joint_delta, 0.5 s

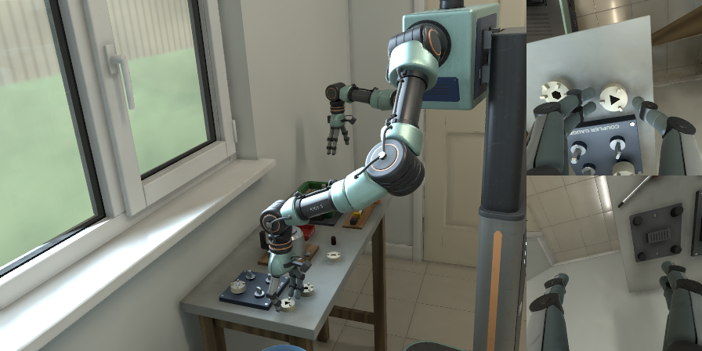R joints 38 15 58 12 -97 -98, 598 -367 164, 0 0 -100, 0 100 0, 126, tips 0 -75 146, 12 74 147, -12 74 147. L joints -19 48 83 50 -67 -100, 310 525 27, 0 -1 -100, 8 100 -1, 51, tips 0 34 145, 12 -33 147, -12 -34 147. Torso joints 869. Base. Camera -321 1400 745, 57 -75 -33, -81 -57 -10

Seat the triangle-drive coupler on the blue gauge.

L513480477484505485468t500468490i500526494m500526494 B500500500
